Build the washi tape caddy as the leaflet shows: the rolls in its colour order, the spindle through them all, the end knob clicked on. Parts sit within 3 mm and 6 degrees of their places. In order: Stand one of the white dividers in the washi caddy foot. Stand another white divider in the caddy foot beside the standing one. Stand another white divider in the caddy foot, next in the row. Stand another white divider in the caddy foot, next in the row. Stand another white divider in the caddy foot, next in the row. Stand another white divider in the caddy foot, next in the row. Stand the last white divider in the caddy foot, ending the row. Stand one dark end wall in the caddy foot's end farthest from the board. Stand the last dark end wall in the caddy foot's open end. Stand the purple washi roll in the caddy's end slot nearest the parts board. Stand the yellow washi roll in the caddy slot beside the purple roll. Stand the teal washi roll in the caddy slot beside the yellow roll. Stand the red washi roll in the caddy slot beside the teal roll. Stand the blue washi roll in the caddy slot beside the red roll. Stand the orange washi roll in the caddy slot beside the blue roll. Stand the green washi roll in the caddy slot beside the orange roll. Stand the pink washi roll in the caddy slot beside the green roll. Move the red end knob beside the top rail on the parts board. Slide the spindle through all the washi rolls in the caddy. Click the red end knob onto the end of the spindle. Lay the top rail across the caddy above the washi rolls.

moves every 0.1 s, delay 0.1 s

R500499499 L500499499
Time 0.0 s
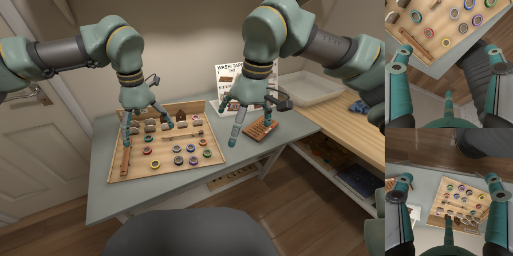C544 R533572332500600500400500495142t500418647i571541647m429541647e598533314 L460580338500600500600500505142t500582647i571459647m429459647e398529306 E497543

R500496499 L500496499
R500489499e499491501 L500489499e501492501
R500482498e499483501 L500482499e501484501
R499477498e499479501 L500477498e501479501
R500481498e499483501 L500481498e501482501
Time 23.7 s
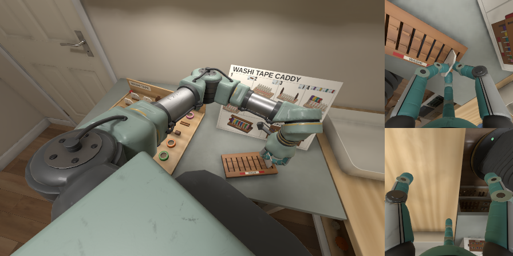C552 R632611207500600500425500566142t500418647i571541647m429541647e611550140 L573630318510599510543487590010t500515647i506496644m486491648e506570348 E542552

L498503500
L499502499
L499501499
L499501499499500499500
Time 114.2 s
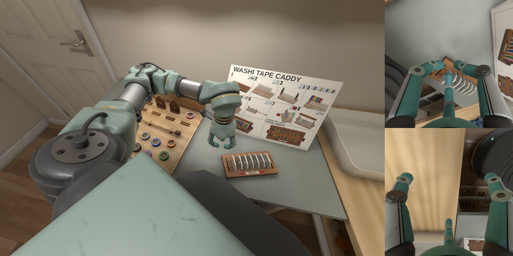C552 R633610207500600500425500566142t500418647i571541647m429541647e611550140 L525624332512599502522496597022t500520647i516490647m483490647e457573360 E542552

L453491555500478501500
L452491555500478501500
L452491555500478501500
L452491556500478501500
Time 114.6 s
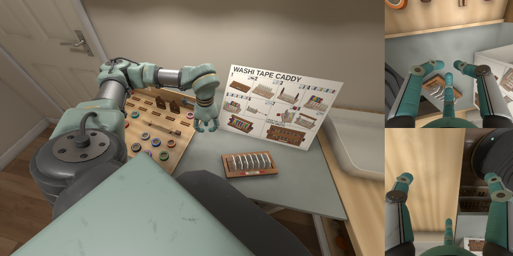C552 R633611207500600500425500566142t500418647i571541647m429541647e611550140 L510621350510599504498496600022t500520647i516490647m483490647e437568358 E542552

L452490556500478501500
L452490556500478502500
L453490555500478502500
L453491555500478501500
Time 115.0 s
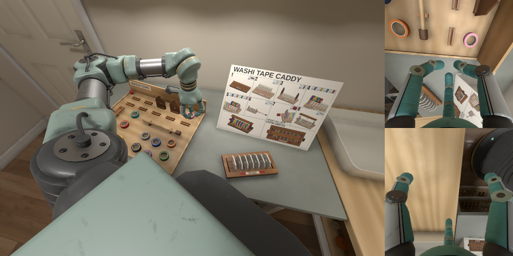C552 R633610207500600500425500566142t500418647i571541647m429541647e611550140 L496619368507600506474497596022t500520647i516490647m483490647e423564354 E542552

L453491555500478501500
L454492554500478501500
L459498547500480501500
L466503539500484501500
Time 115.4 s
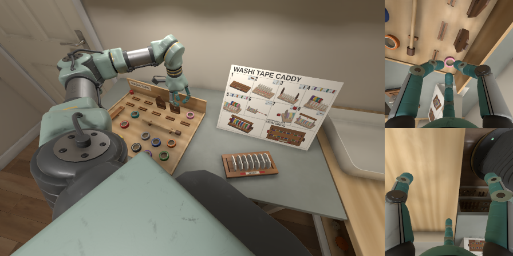C552 R633610207500600500425500566142t500418647i571541647m429541647e611550140 L481616386505600506451497587022t500520647i516490647m483490647e416560350 E542552

L477505525500490501500
hold
hold
L498499500501499500500
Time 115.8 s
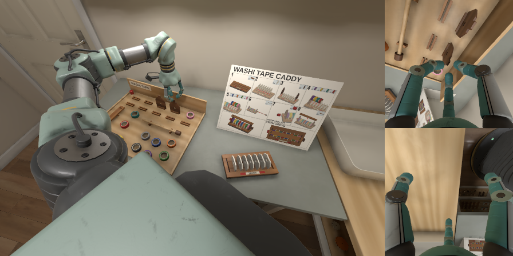C552 R633610207500600500425500566142t500418647i571541647m429541647e612550140 L474618394503600506442497581022t500520647i516490647m483490647e414560349 E542552

L499499499
hold
hold
L501510499
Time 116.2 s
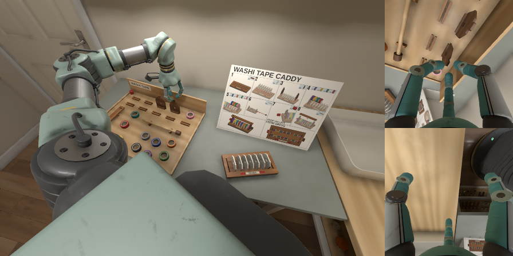C552 R633610207500600500425500566142t500418647i571541647m429541647e611550140 L474618394503600507441496581022t500520647i516490647m483490647e414560349 E542552

L501521499
L501529499
L500528499
L500519499
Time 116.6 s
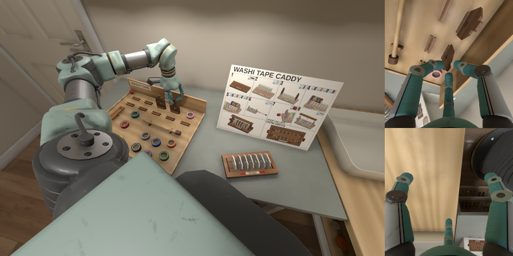C552 R633610207500600500425500566142t500418647i571541647m429541647e611550140 L474624394503600507441496581022t500520647i516490647m483490647e415562349 E542552

L500510499
hold
hold
hold
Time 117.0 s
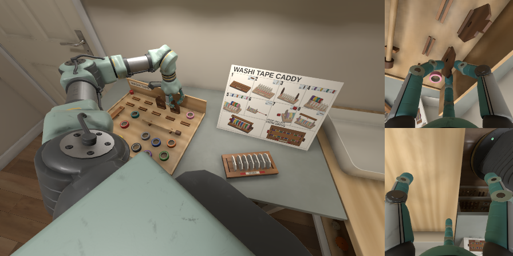C552 R633610207500600500425500566142t500418647i571541647m429541647e611550140 L474628394503600507441496581022t500520647i516490647m483490647e415563349 E542552

hold
hold
hold
L500499498
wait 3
Lt500496500i495503501m503502500
Li492505498
Li491505497
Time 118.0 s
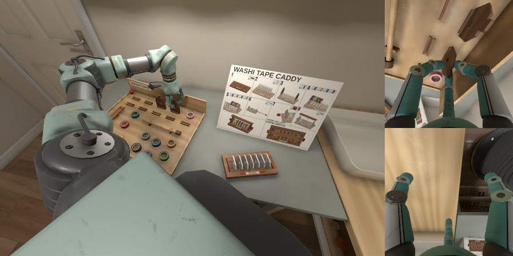C552 R633610207500600500425500566142t500418647i571541647m429541647e611550140 L474629394503600507441496581021t500519647i516491647m484491647e415564349 E542552

Li490506495
Li491505496
Lt500499499i491506494
Li491506494m502499499
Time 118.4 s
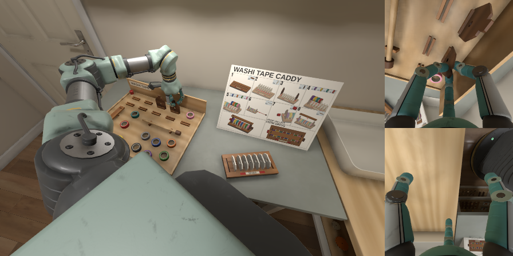C552 R633610207500600500425500566142t500418647i571541647m429541647e611550140 L474629394503600507441496581011t500516647i507496645m486493647e415564349 E542552

Lt500497498i490506494m503499499
Lt500496498i490505494m505498499
Lt500495497m505497498
Lt500495498m506497498
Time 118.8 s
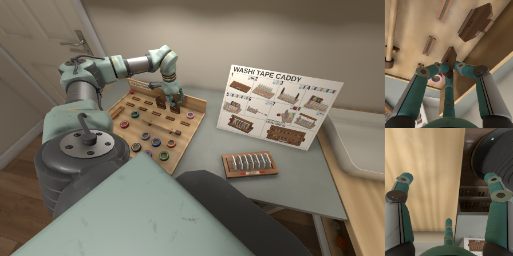C552 R633610207500600500425500566142t500418647i571541647m429541647e611550140 L474629394503600507441496581010t500516646i506496644m486493647e415564349 E542552

hold
hold
L502486497
L508475493500502501500
L523471482501507500500
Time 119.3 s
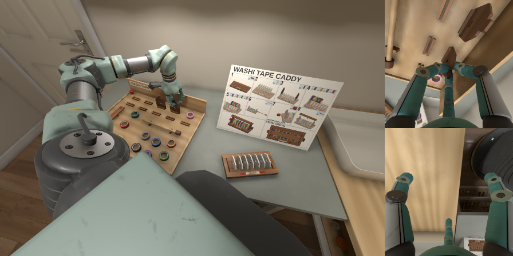C552 R633610207500600500425500566142t500418647i571541647m429541647e611550140 L474628394503600507441496581010t500515646i506496645m486492646e415563349 E542552

L539475470501512500500
L552481461501516500500
L558485457502517500500
L559489456502518500500
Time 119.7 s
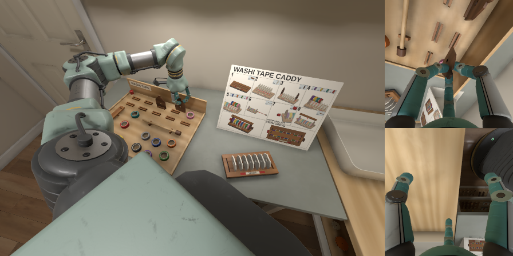C552 R633610207500600500425500566142t500418647i571541647m429541647e612550140 L485620386504600507450496586010t500515646i506496645m486492647e419562352 E542552

L559490455502518500500e544502517
L559490454501518500500
L559490454501518500500
L560490454501518499500
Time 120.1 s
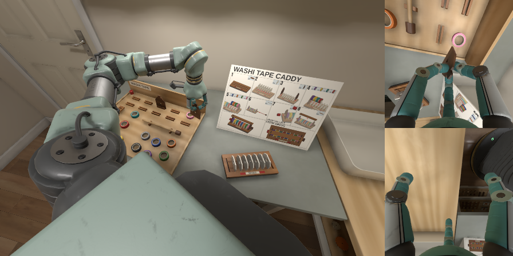C552 R633610207500600500425500566142t500418647i571541647m429541647e611550140 L504617373505599509468493594010t500515646i506496645m486492647e431563357 E542552

L560490455502518499500
L560490455501518499500
L559490455501519499500
L559490454501519500500
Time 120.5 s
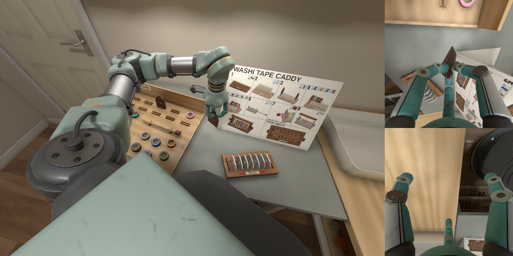C552 R633610207500600500425500566142t500418647i571541647m429541647e611550140 L523614358507599509487492599010t500515646i506496645m486492647e450564361 E542552

L559490455502519499500
L559490455502518499500
L559490455502518499500
L559490454501518499500
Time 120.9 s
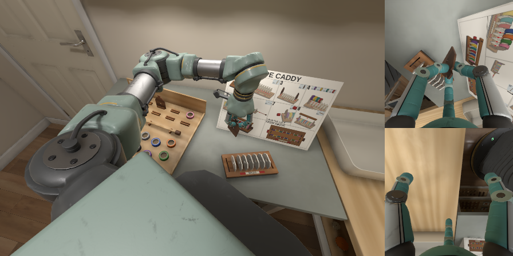C552 R633610207500600500425500566142t500418647i571541647m429541647e611550140 L543611344509599509508490599010t500515646i506496645m486492647e471563361 E542552

L559491455501518500500
L559492455501518500500
L558495456502518499500
L551508460502516499500
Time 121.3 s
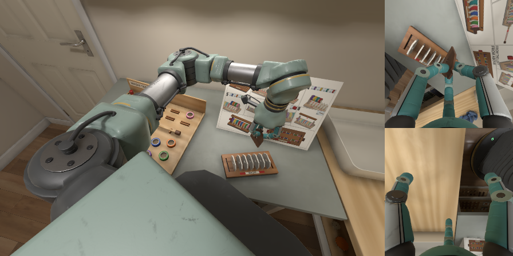C552 R632610207500600500425500566142t500418647i571541647m429541647e611550140 L562609330511599508527489596010t500515646i506496645m486492647e493560356 E542552

L542523467502514499500
L527538478501509499500e527530479
L513545488e512535486
L504535496
